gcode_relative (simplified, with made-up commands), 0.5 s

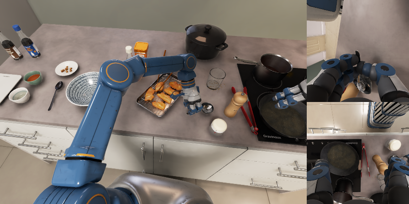R 429 -405 243, 0 0 -100, 0 100 0, 115, tips 0 -72 116, 15 70 117, -15 70 117. L 479 -89 46, -46 -32 -83, 70 45 -56, 0, tips 0 9 107, 15 -8 112, -15 -8 112. Camera 53 13 657, 58 11 -81, 18 -98 0

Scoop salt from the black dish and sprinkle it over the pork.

T2 G91 G1 X3.3 Y7.1 Z4.1 A-14.9 B4.0 C0.3 S0.0
